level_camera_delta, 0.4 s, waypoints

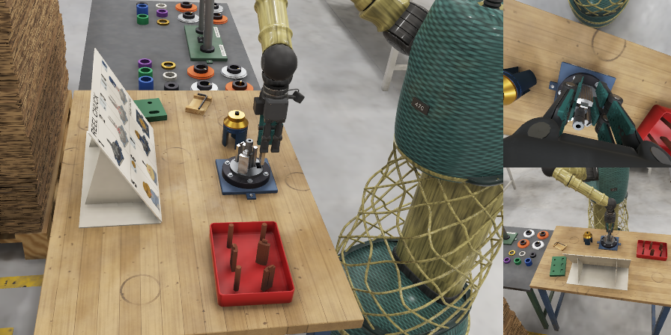R 121 792 1215, 0 100 0, 18 0 -98, 25. Camera 906, 6 58 81, 100 -10 0

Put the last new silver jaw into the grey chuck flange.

R492506498501500500476
